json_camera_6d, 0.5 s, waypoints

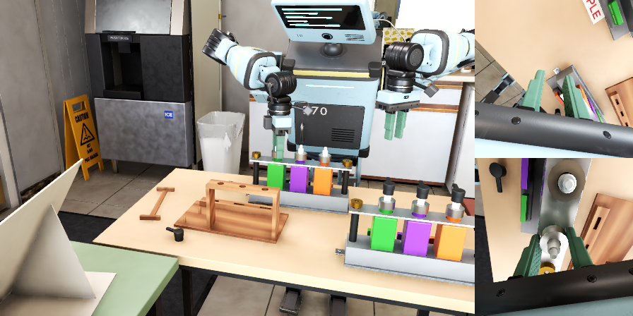R 123 -17 1264, 0 94 34, 13 34 -93, 35. L 424 -64 1132, 0 94 34, -89 16 -43, 27. Base. Camera 576, 0 -94 -34
{"right": {"position": [0.123, -0.017, 1.264], "rotation": [0.991, -0.042, 0.126, 0.133, 0.341, -0.931], "gripper": 0.035}, "left": {"position": [0.424, -0.064, 1.132], "rotation": [0.461, 0.303, -0.834, -0.887, 0.155, -0.435], "gripper": 0.027}, "base": [0.000, 0.000, 0.000]}

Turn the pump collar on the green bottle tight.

{"right": {"position": [0.123, -0.017, 1.264], "rotation": [0.853, 0.177, -0.491, -0.522, 0.287, -0.803], "gripper": 0.032}, "left": {"position": [0.424, -0.064, 1.131], "rotation": [0.462, 0.304, -0.834, -0.887, 0.155, -0.435], "gripper": 0.027}, "base": [0.000, 0.000, 0.000]}
